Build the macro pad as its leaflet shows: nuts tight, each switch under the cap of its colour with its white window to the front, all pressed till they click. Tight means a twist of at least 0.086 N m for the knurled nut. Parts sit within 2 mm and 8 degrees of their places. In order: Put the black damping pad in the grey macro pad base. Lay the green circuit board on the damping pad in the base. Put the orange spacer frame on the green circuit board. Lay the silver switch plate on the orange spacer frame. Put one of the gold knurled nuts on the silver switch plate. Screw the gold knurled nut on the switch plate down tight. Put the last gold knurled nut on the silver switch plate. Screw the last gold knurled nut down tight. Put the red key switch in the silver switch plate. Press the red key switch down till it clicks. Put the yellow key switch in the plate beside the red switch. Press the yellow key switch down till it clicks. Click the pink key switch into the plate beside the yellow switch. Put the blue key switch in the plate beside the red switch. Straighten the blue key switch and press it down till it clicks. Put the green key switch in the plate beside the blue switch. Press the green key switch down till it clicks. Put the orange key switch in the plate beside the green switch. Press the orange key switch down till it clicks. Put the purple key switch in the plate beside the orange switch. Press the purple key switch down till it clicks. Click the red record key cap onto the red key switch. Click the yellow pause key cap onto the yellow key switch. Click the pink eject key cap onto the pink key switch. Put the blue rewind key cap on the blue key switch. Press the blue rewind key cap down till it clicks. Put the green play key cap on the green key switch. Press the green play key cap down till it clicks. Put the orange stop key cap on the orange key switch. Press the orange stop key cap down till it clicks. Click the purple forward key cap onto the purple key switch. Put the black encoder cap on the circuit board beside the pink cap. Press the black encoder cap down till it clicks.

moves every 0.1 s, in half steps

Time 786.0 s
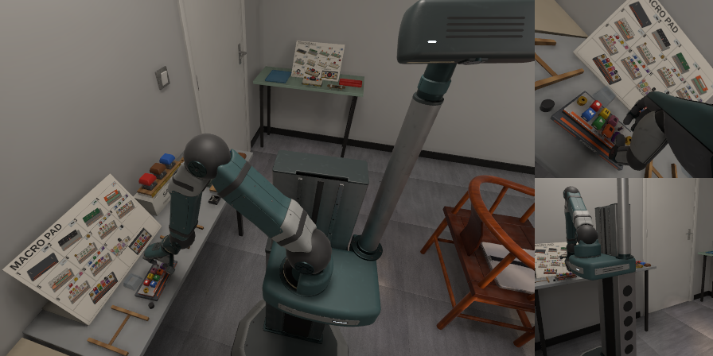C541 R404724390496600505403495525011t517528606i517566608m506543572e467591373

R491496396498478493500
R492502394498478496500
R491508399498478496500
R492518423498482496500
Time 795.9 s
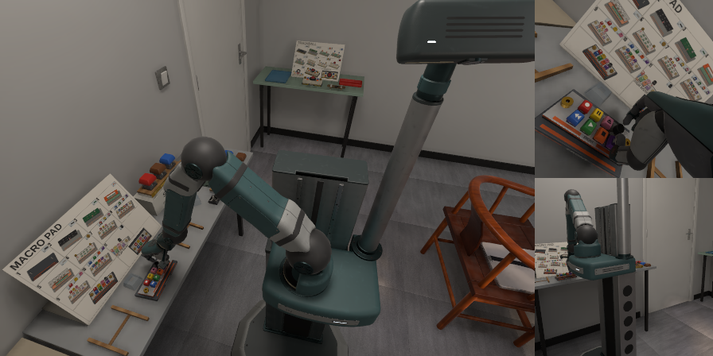C541 R401727394501600501405500531011t517529606i518565608m506544570e464595376

R523502491m500500504
R512508495
R503510500m500500502
R500510500
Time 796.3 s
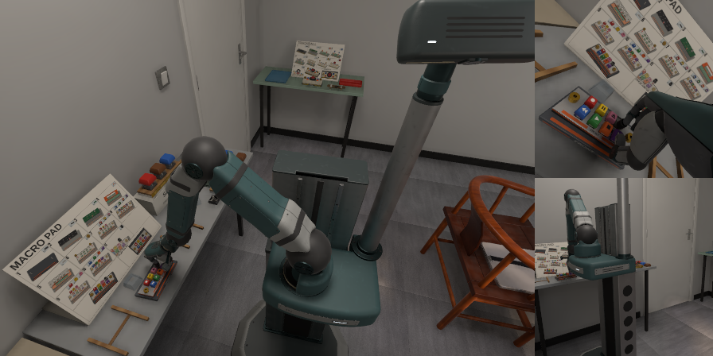C541 R403728393500600501405500531010t517529606i518565607m506544574e465594376

R500510500
hold
R503508500i499501501
hold
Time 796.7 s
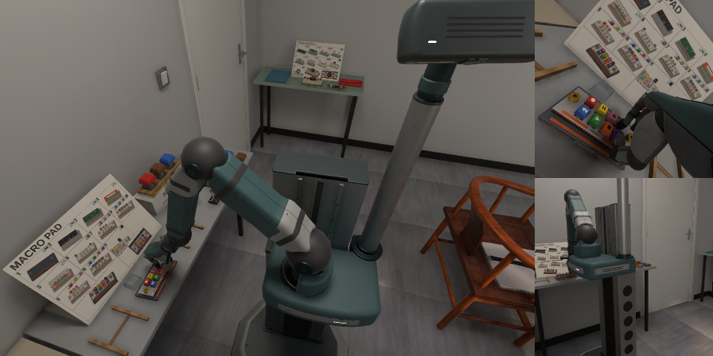C541 R403728393500600501405500531010t517529606i518564606m506544574e464595376

Ri499501502
Ri499501502
hold
R501502498t499491502i498511502
